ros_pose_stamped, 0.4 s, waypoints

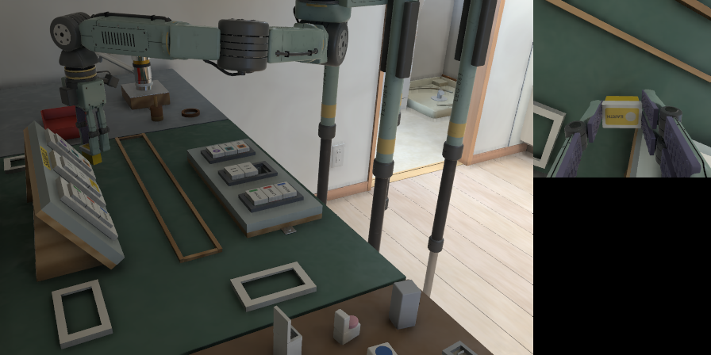R 793 -38 72, 1 0 -100, -42 91 0, 43. Base. Camera 891 1087 540, -38 -80 -47, -90 43 0
pose: {position: {x: 0.7935, y: -0.0382, z: 0.0724}, orientation: {x: -0.214, y: 0.977, z: 0.000, w: 0.004}}
gripper: {position: 0.0431}
base: {forward: 0.0000, left: 0.0000, turn_left: 0.000}

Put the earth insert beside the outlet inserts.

pose: {position: {x: 0.6714, y: 0.0463, z: 0.1241}, orientation: {x: -0.135, y: 0.991, z: 0.000, w: -0.002}}
gripper: {position: 0.0313}
base: {forward: -0.0001, left: 0.0002, turn_left: 0.000}
